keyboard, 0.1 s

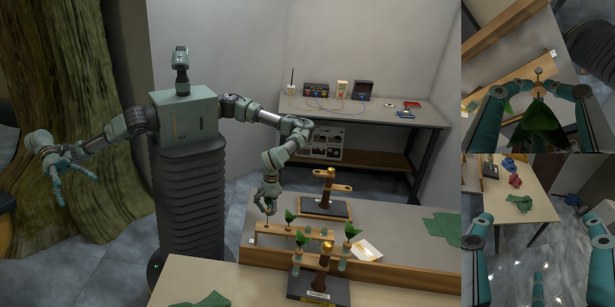R -542 704 951, 66 45 -61, -70 6 -71, 142, tips 0 -82 147, 71 41 147, -71 41 147. L 166 876 1053, 0 100 -1, -99 0 15, 19, tips 0 18 146, 15 -8 146, -15 -8 146. Base. Camera 1058, 1 50 86, 100 -2 0

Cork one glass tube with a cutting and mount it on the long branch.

L> d6 r13 s1 q4 x15
